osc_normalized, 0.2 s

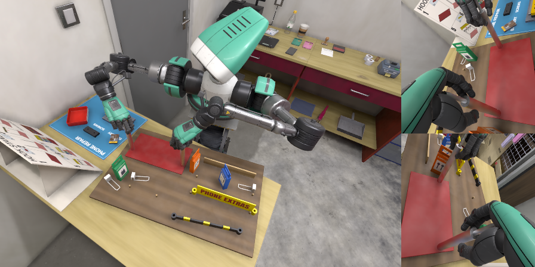R 403 -301 168, -1 0 -100, 52 85 0, 21, tips 14 29 124, 24 66 126, 6 66 126, -10 40 65, -21 39 59. L 409 -48 175, -1 1 -100, -55 84 2, 21, tips 15 -29 124, 24 -65 125, 7 -66 126, -10 -40 66, -21 -39 59. Base. Camera 869 113 808, -64 -14 -75, -30 95 8

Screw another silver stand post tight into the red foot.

[0.002, -0.002, 0.000, -0.002, 0.002, 0.675, 0.54, 0.000, 0.000, 0.000, 0.000, 0.000, 0.000, 0.000, 0.000, 0.000, 0.000, 0.000, 0.006, 0.000, 0.000, 0.000, 0.002, -0.008, 0.003, -0.004, -0.005, 0.669, 0.56, 0.000, 0.000, 0.000, 0.000, 0.000, 0.000, 0.000, 0.000, 0.000, 0.000, 0.000, 0.000, 0.000, 0.000, 0.000, 0.000, 0.000, 0.000]
